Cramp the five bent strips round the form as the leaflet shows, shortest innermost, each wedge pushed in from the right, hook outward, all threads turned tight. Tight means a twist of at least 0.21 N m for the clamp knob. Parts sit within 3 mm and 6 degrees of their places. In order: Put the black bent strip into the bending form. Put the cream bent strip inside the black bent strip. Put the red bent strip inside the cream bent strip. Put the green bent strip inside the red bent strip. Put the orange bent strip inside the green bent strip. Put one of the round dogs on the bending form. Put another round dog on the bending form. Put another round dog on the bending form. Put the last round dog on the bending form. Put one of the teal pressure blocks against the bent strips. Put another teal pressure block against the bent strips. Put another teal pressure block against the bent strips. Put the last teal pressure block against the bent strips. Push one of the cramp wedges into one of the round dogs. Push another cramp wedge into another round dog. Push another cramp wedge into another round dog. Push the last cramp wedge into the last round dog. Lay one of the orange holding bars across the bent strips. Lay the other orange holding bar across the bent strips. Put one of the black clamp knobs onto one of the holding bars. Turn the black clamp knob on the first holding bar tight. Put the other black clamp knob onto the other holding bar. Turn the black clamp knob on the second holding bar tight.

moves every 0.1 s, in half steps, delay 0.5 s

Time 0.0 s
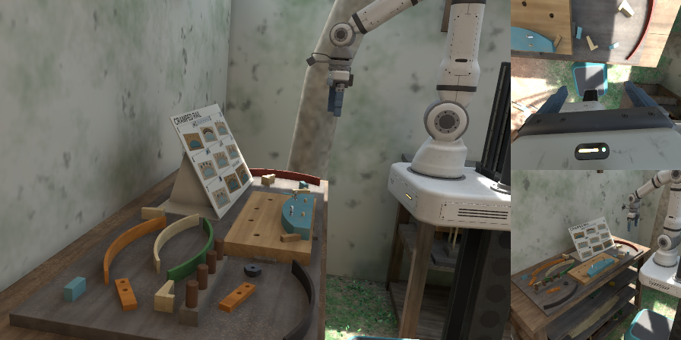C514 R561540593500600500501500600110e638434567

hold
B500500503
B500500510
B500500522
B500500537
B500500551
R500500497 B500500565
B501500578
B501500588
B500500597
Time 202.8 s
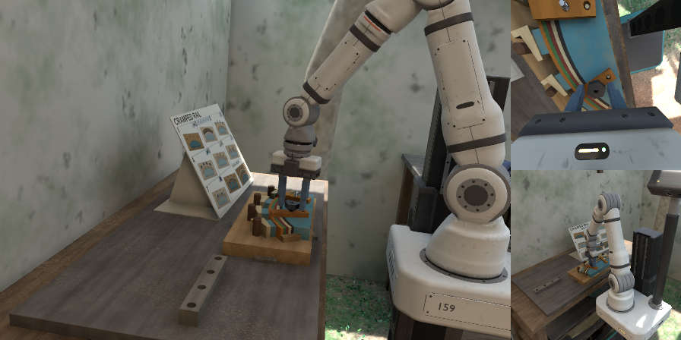C514 R526589505500600500595500470043e582461473

R500500500500380500500
R500500500502380499500
R500500500502382499500
R500500500500382500500
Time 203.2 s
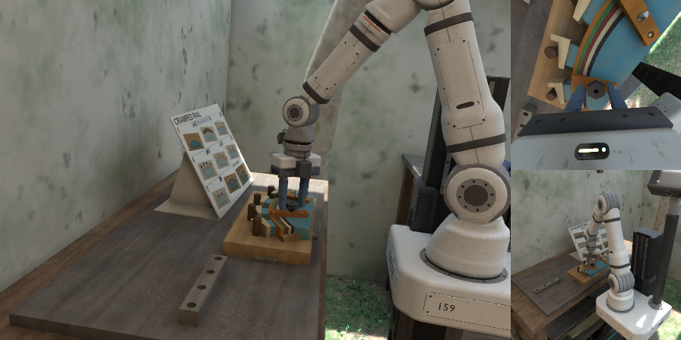C514 R526589504500600501585500553043e582461473

R500500500500380500500
R500500500502380499500
R500498500502380499500
R500498500502380499500
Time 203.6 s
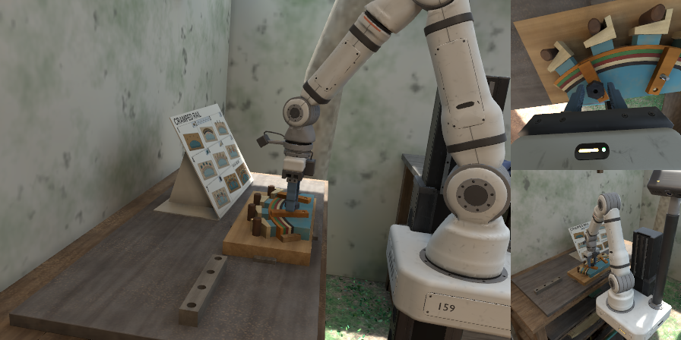C514 R526589505499600501513499599043e582461473

R500500500500382500500
R500500500500382500500
R500500500500380500500
R500500500502406499500
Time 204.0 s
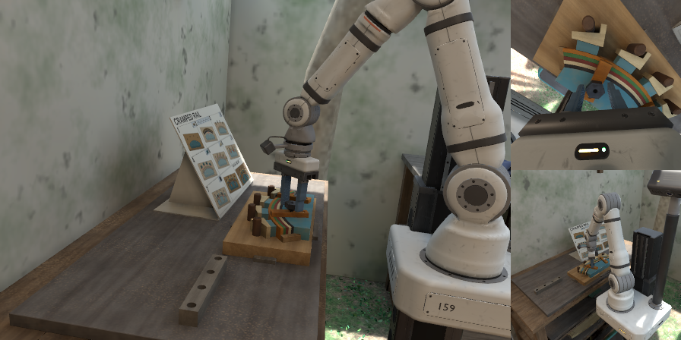C514 R526589505499600501433499574043e582461473

R500500500502452499500
hold
hold
hold
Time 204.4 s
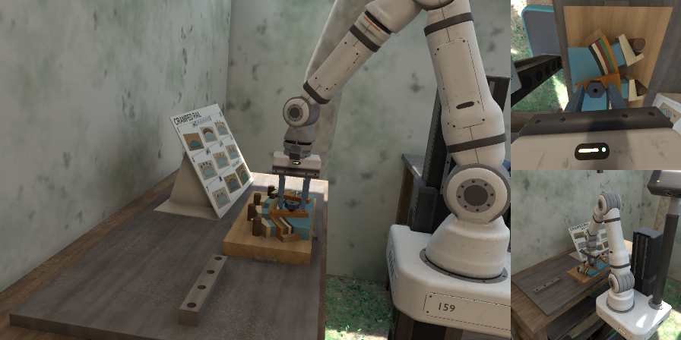C514 R526589505499600500400499496043e582461473

R500500500500502500460
R500500500500500500460
R500500500500500500460
R500500500500500500465
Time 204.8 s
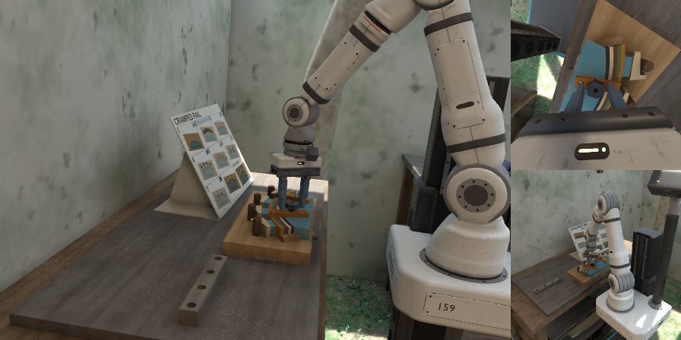C514 R526589505500600501406500465043e582461473

hold
hold
R499500498500526500500
R499500498498572501500
R499500498498606501500
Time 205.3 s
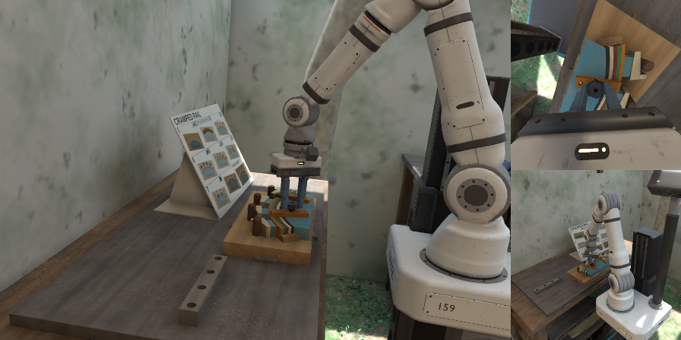C514 R526589505500600501406500465030e582461473

R499500498498618501500
R499500498498620501500
R497500500500620503500
R497500500500620503500
R497500500500620503500
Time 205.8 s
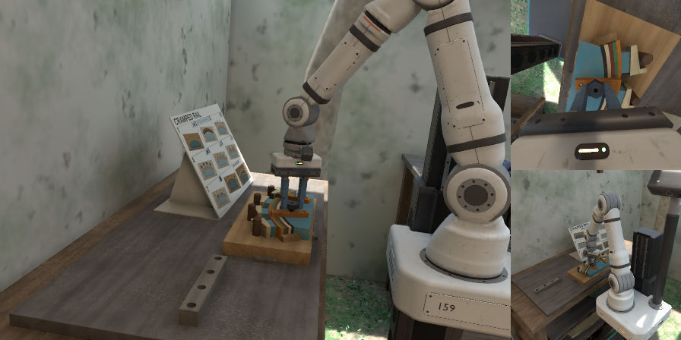C514 R526589505500600501401500488030e582461473

R497500500500620503500
R496500501500620503500
R496500501501620502500
R496500501502620503500
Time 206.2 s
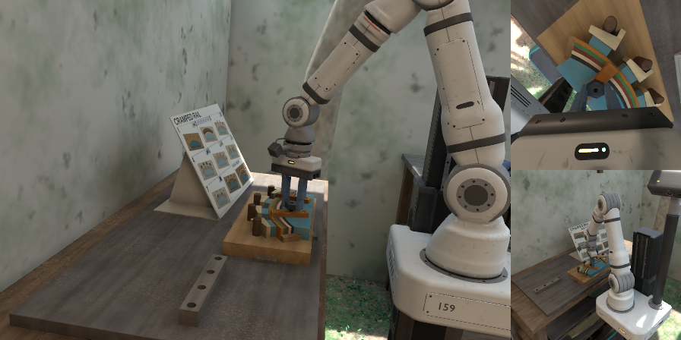C514 R526589505500600501426500568030e582461473

R497500502502620503500
R497500502501618502500
R497500502501618502500
R497500502501620502500
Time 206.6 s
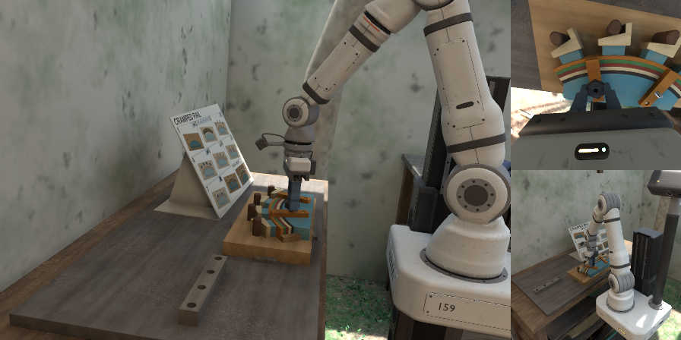C514 R526589504501600500504500600030e581461473

R498500504503620500500
R498500504503620500500
R498500504503620500500
R500500503503620500500
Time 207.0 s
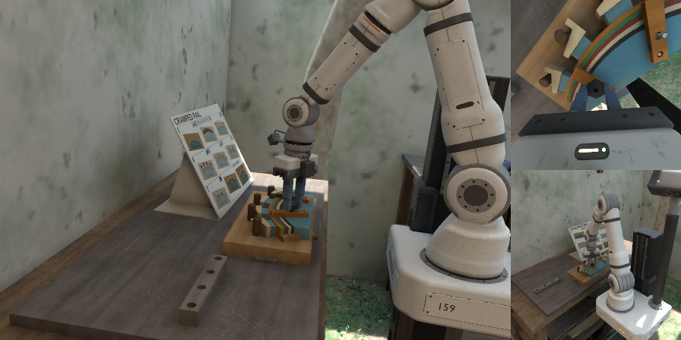C514 R526589504500600499579500561030e582461473

R500500503503620500500
R500500503502620499500
R500500503500620500500
R501500502500618500500
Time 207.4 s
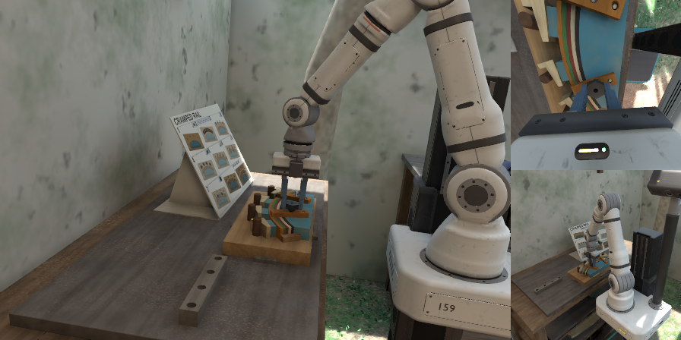C514 R526589504500600499598500479030e582461473

R501500502500592500500
R501500502500548500500
hold
hold
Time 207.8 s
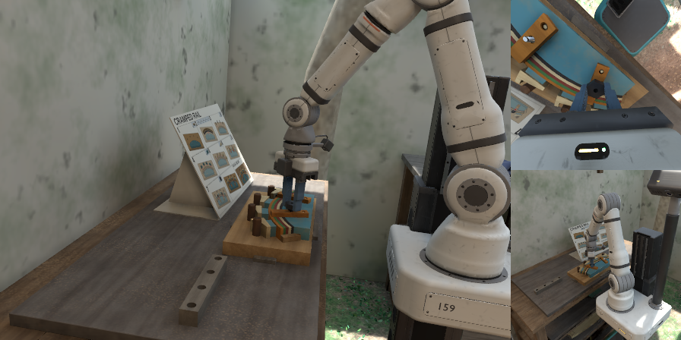C514 R526589504499600500547500411030e582461473

hold
R501500502500500500513
hold
hold
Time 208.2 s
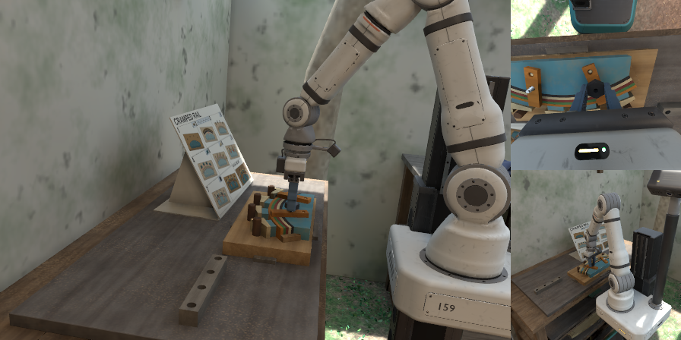C514 R526589504499600500485500401030e582461473

hold
R499500498502472499500
R499500498502426499500
R500500500500394500500
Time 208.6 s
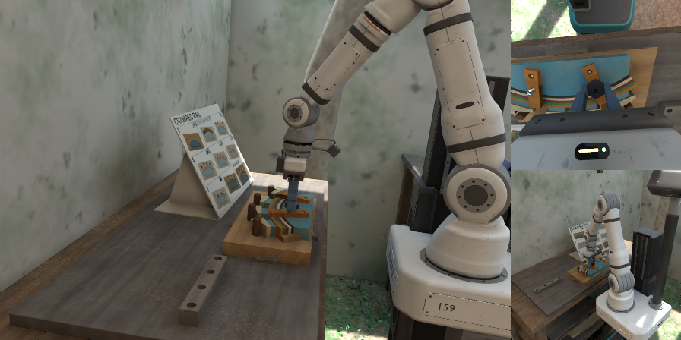C514 R526589505499600500484500401034e582461473

R500498500500382500500
R500498500500380500500
R500500500502380499500
R500500500502382499500
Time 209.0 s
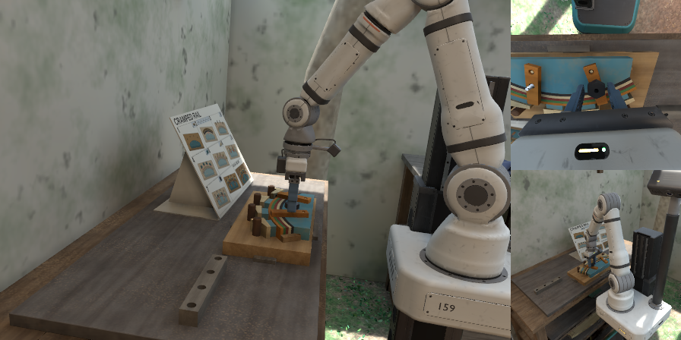C514 R526589505500600501498501400043e582461473

R502500499499382498500
R502500499499380498500
R500500500500380500500
R500500500500380500500
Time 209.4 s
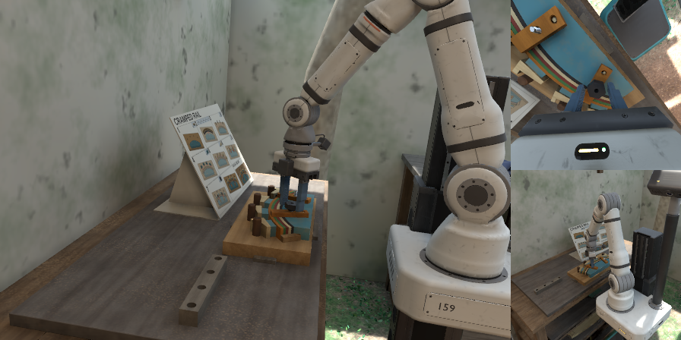C514 R526589505499600500574501433043e582461473

R500500500502380499500
R500500500502382499500
R500500500500382500500
R500498500500380500500
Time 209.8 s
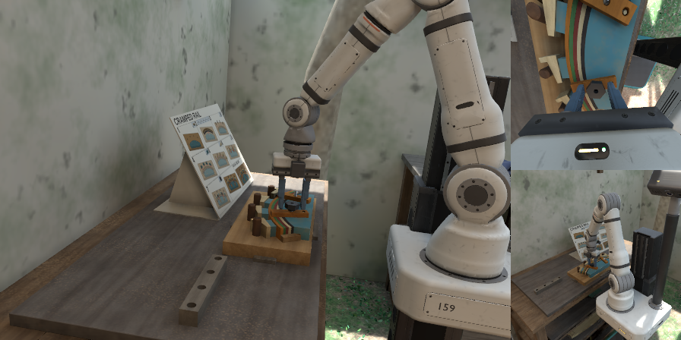C514 R526589505500600500599500514043e582461473

R500498500500380500500
R500500500502380499500
R500500500502380499500
R500500500502380499500
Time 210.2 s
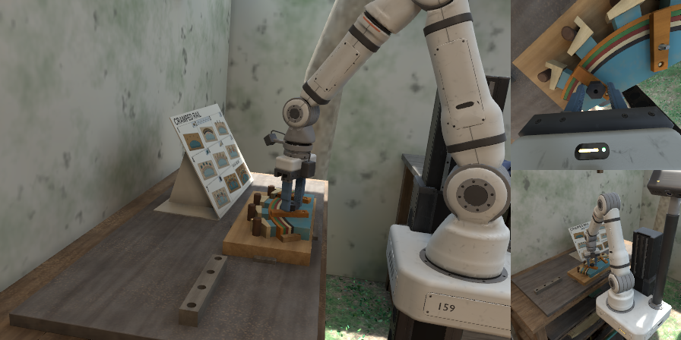C514 R526589504500600501554500584043e582461473

R500500500500382500500
R500500500500382500500
R500500500500380500500
R499500498502380499500
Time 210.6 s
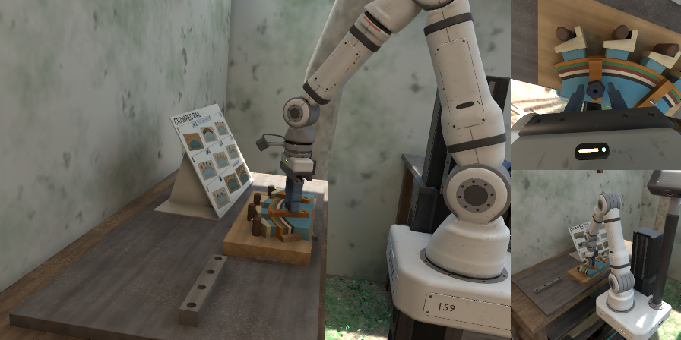C514 R526589505499600501469499595043e582461473

R500500500502382499500
R500500500500408500500
R500498500500452500500
hold
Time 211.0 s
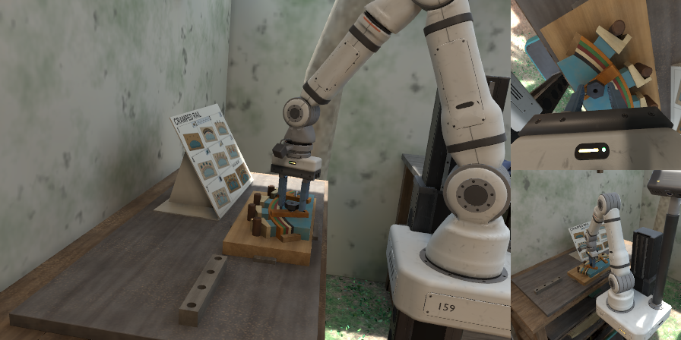C514 R526589505499600500407499538043e582461473

hold
hold
R500500500500500500460
R500500500500500500460
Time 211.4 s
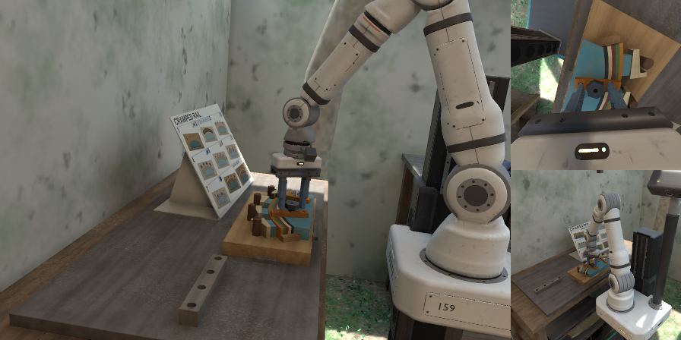C514 R526589505499600500406500466043e582461473

R500500500500500500460
R500500500500500500460
hold
hold
R500500500500526500500
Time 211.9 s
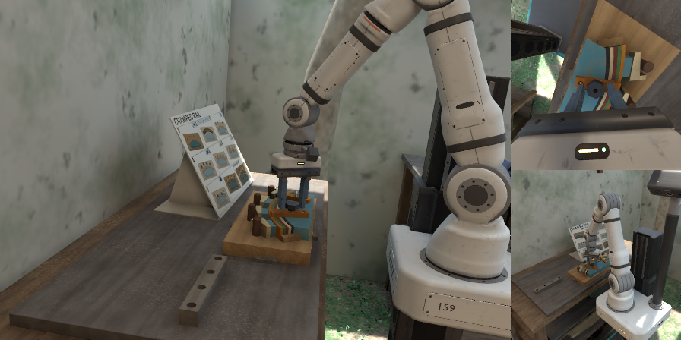C514 R526589505500600501407500464043e582461473

R500500500500574500500
R500500500498608501500
R499500498498618501500
R499500498500618500500
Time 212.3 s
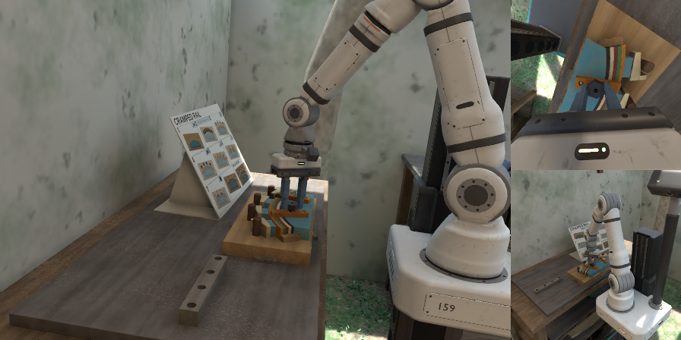C514 R526589505500600501407500464030e582461473

R497500500498620501500
R497500500500620503500
R497500500501620502500
R497500500500620503500
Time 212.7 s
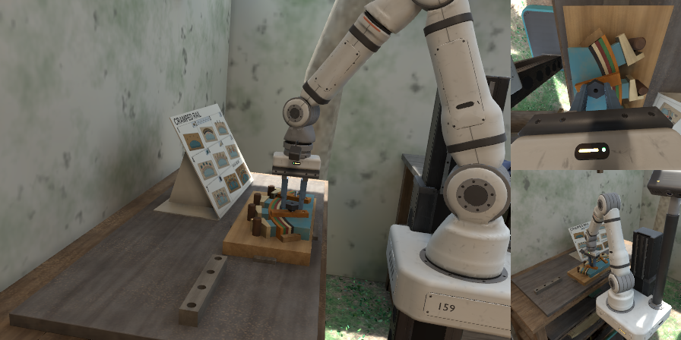C514 R526589505500600500402500519030e582461473

R497500500500620503500
R496500501501620502500
R497500502501620502500
R497500502501620502500
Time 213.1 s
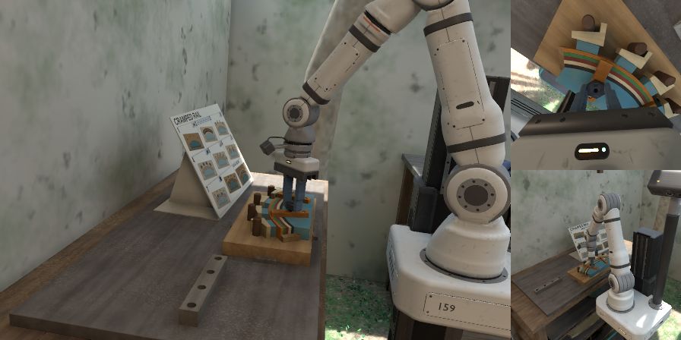C514 R526589505500600500451500587030e581461473

R497500502501620502500
R497500502501620502500
R497500502501620502500
R497500502501620502500
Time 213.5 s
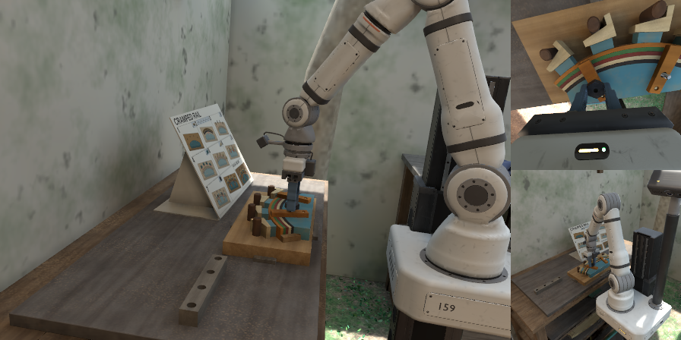C514 R526589504500600500536500593030e581461473

R498500504501620502500
R500500503501620502500
R500500503503620500500
R500500503503620500500
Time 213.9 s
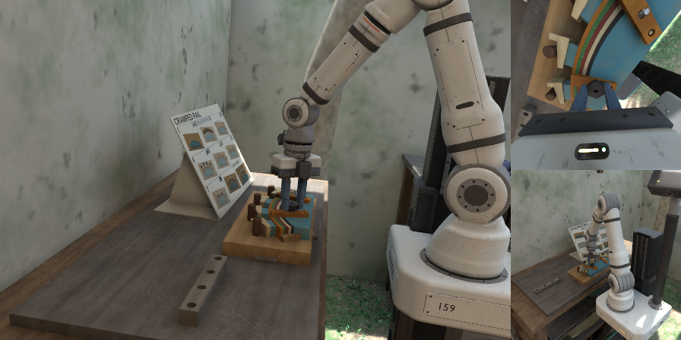C514 R526589504500600500595500532030e581461474

R500500503500620500500
R500500503500620500500
R500500503500618500500
R501500502500592500500
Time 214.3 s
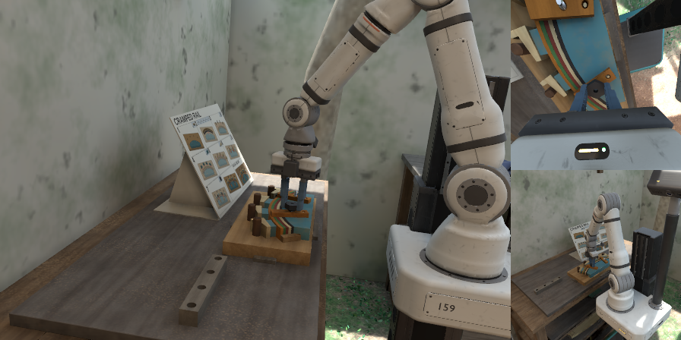C514 R526589504500600500586500448030e582461473

R501500502500548500500
hold
hold
hold
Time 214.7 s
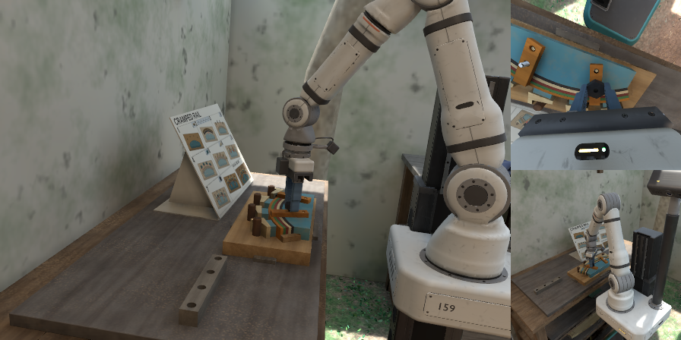C514 R526589504499600500515500401030e581461473

R500500500500500500513
hold
hold
hold
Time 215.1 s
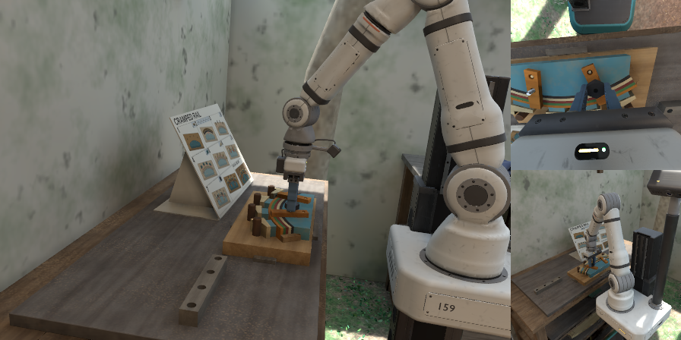C514 R526589504499600500484500401030e581461473

R500500500500472500500
R500500500502426499500
R500500500502394499500
R500500500500382500500
R500500500500380500500
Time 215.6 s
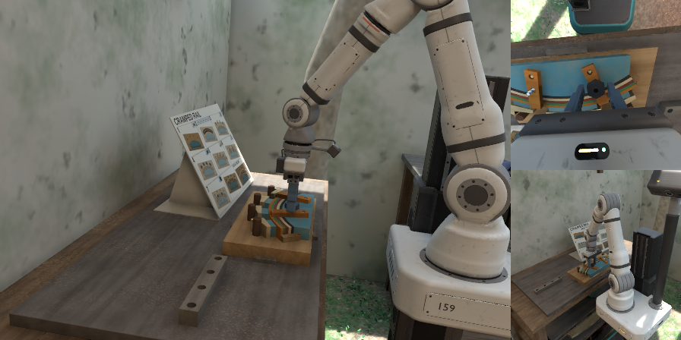C514 R526589505499600500483500401043e581461473

R500500500500380500500
R500500500500382500500
R500500500500382500500
R500500500502380499500
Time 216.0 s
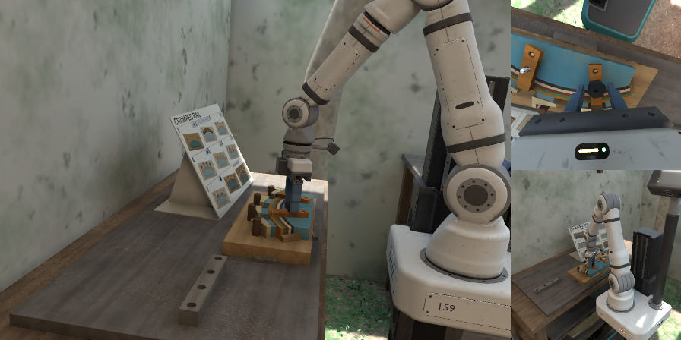C514 R526589504500600501528501404043e581461473

R500500500502380499500
R500500500502380499500
R500500500499380498500
R502498499499380498500
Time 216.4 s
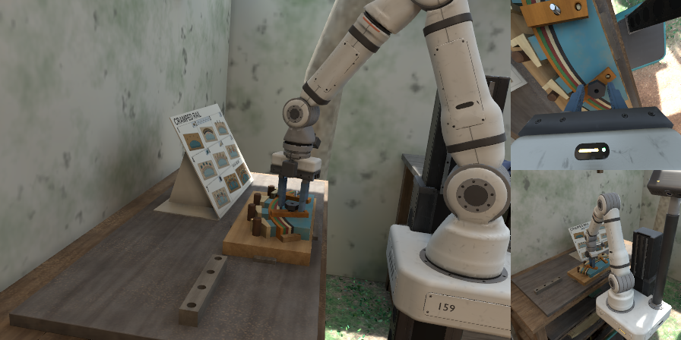C514 R526589505499600500592501460043e581461473

R500498500500382500500
R500500500502382499500
R500500500502380499500
R500500500500380500500
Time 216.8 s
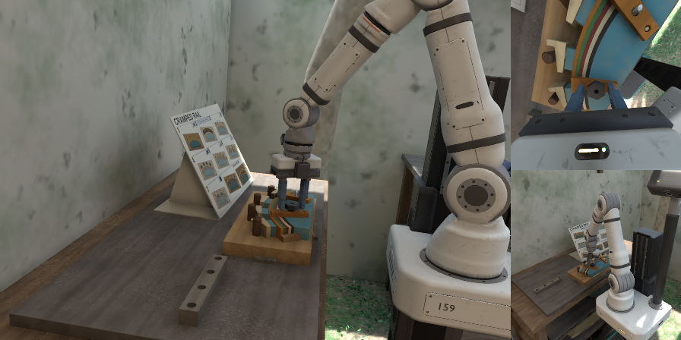C514 R526589505499600501590500544043e581461473

R500500500500380500500
R500500500500382500500
R500500500502382499500
R500500500502380499500
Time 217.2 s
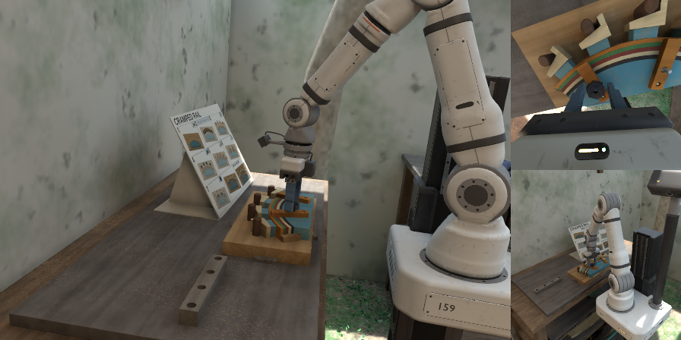C514 R526589505500600500524500597043e581461473

R500500500500380500500
R500500500500380500500
R500498500500380500500
R499498498500406500500
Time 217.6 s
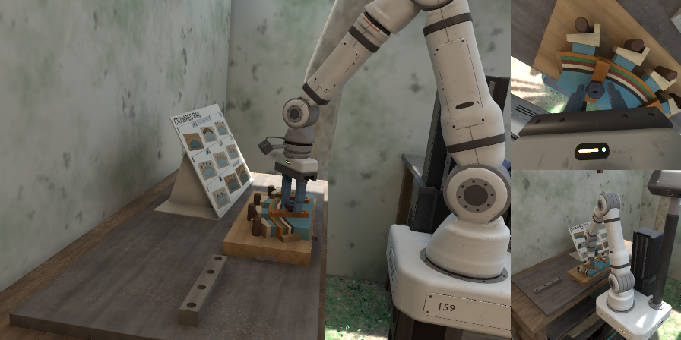C514 R526589505499600500441500581043e581461474

R500500500500454500500
hold
hold
hold
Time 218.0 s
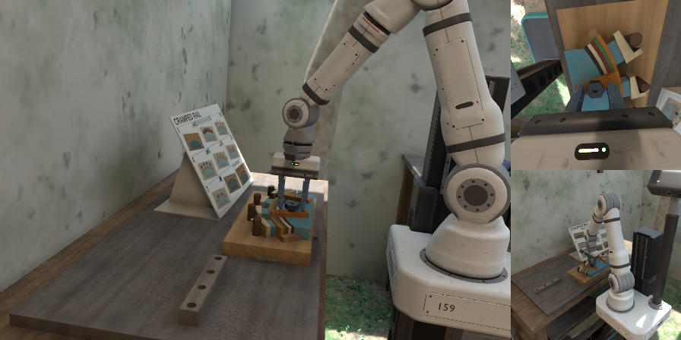C514 R526589505499600500400499506043e581461474

R500500500500500500460
R500500500500500500460
R500500500500500500460
R500498500500500500461
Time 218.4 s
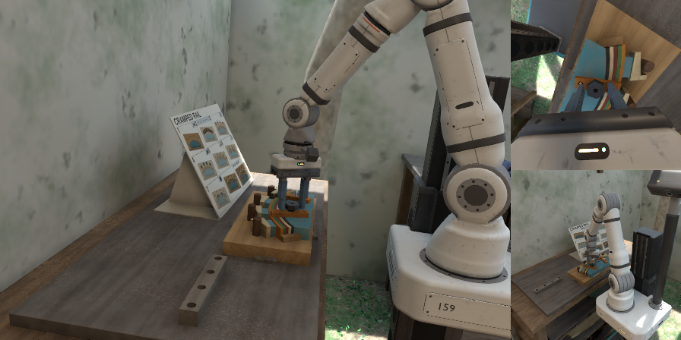C514 R526589505499600500406500465043e581461474

hold
hold
R499498498500526500500
R499500498500572500500
R499500498500606500500
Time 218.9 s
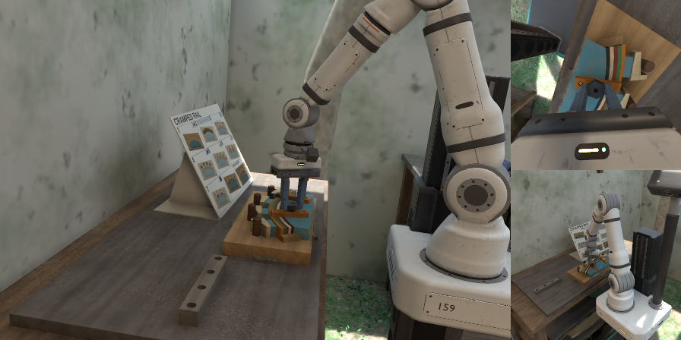C514 R526589505499600500406500465031e581461474

R499500498500618500500
R499500498500620500500
R499500498500622500500
R497500500500622500500
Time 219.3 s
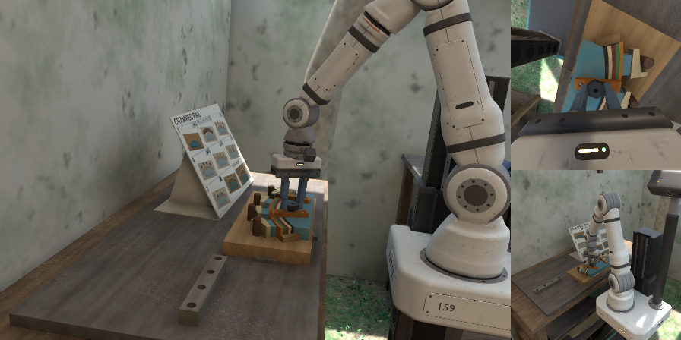C514 R526589505500600500403500478030e581461474

R497500500498620501500
R497500500498620501500
R496500501500620503500
R496500501500620503500
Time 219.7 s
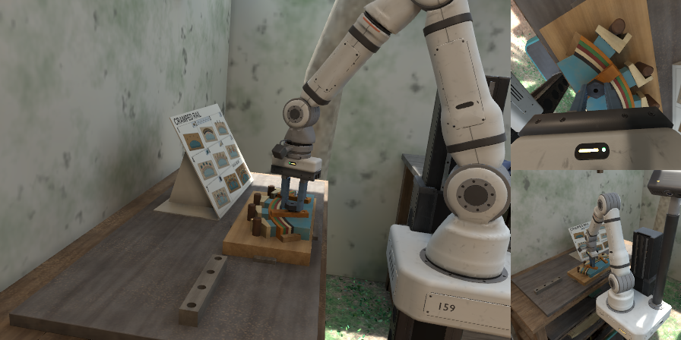C514 R526589505500600501419499558030e581461474

R496500501500622503500
R496500501500622503500
R497500502501620502500
R497500502501620502500
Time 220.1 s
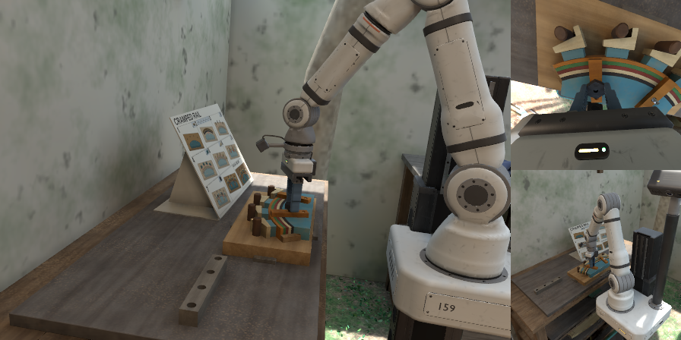C514 R526589504500600500493500600030e581461473

R497500502501620502500
R498500504501622502500
R498500504501622502500
R498500504501620502500
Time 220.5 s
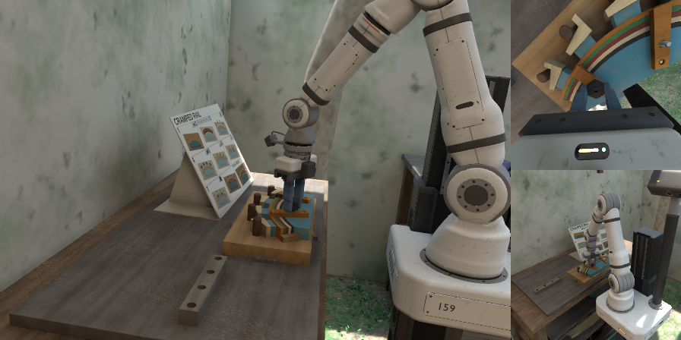C514 R526590504500600500572500569030e581461474

R500500503501620502500
R500500503501620502500
R500500503501622502500
R500500503503622500500
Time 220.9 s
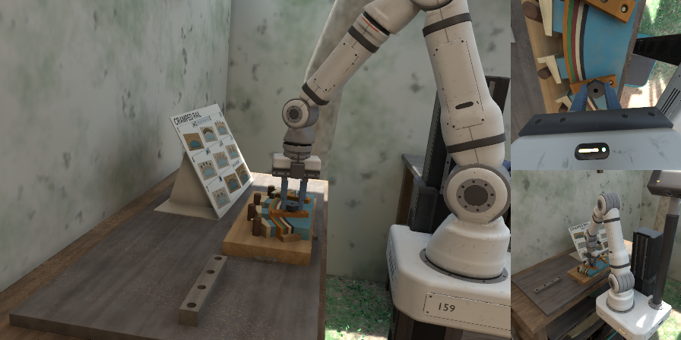C514 R526590504500600500599500489030e581461474

R501500502503620500500
R501500502503594500500
R501500502503548500500
hold
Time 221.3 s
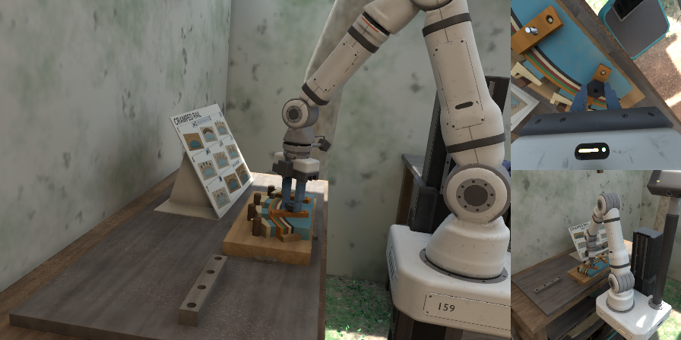C514 R526590504500600499556500417030e581461474

hold
R501500502503498500513
hold
hold
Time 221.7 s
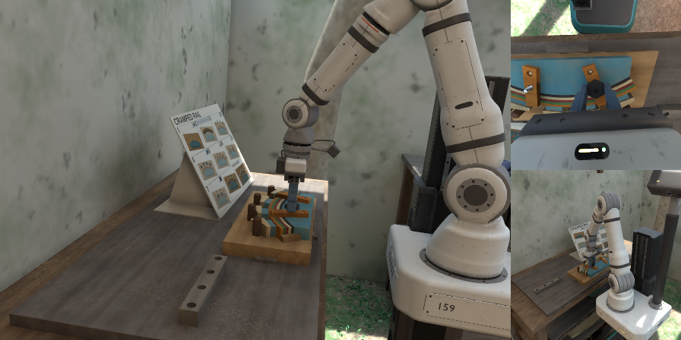C514 R526590504500600500485500401030e581461474

hold
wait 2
R499498498500492500500
R500498500500452500500
R500500500500408500500
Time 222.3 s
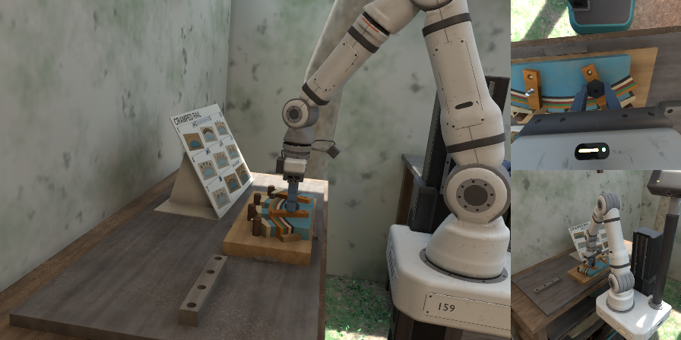C514 R526590504500600500484500401031e581461474

R500500500502386499500
R500500500502382499500
R500500500500380500500
R500500500499380498500
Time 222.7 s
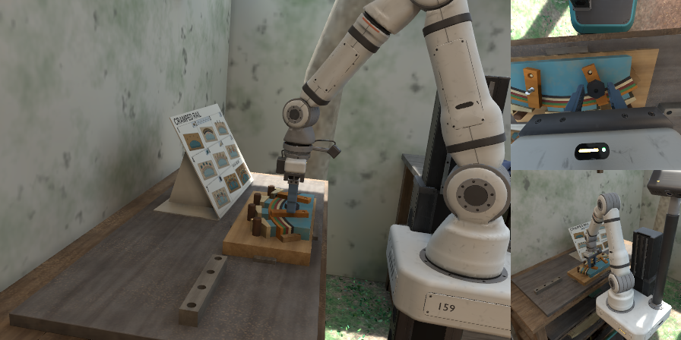C514 R526590505499600500490500401043e581461474

R500500500500380500500
R500500500500382500500
R500500500502382499500
R500500500502380499500
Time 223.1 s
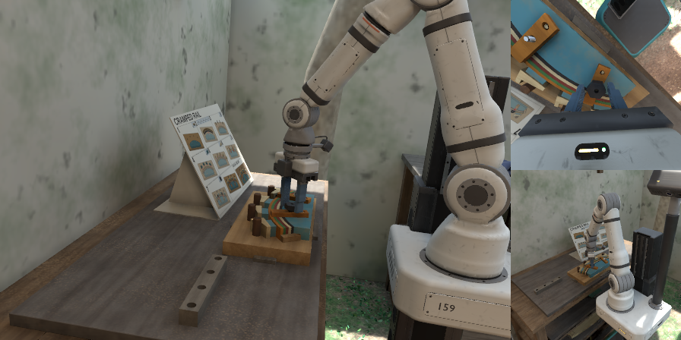C514 R526590505499600501566501425043e581461473

R499500498500380500500
R500498500500380500500
R500498500502380499500
R500500500502380499500
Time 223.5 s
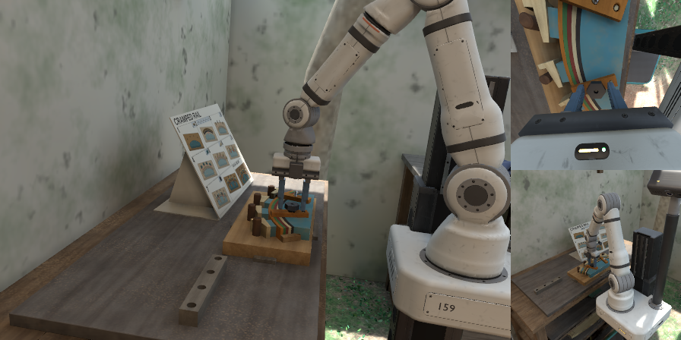C514 R526590505499600500600501501043e581461474

R500500500499382498500
R500500500499382498500
R500500500502380499500
R502500499503380500500
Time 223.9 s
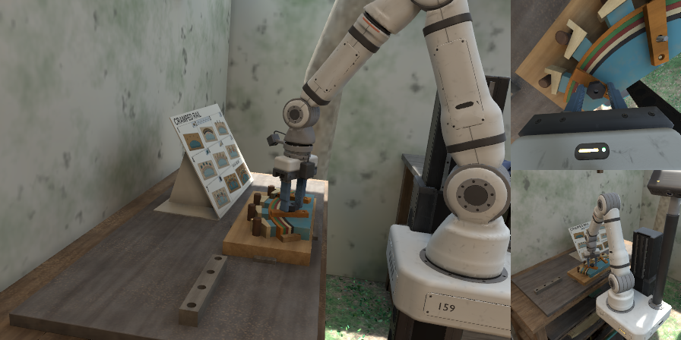C514 R526590505499600500563500578043e581461474

R500500500500380500500
R500500500500380500500
R500500500500382500500
R500498500502382499500
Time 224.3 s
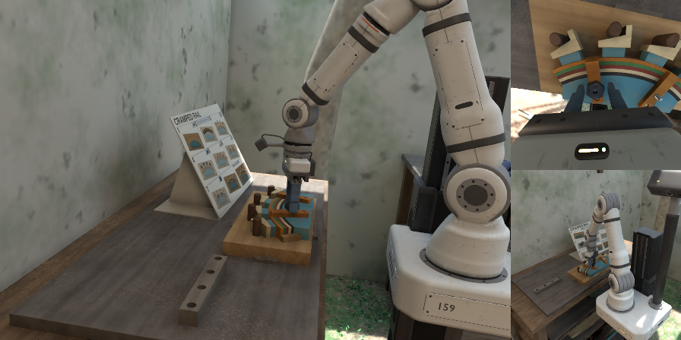C514 R526590505500600500481500598043e581461474

R500498500502380499500
R500500500500388500500
R500500500500430500500
R500500500500474500500
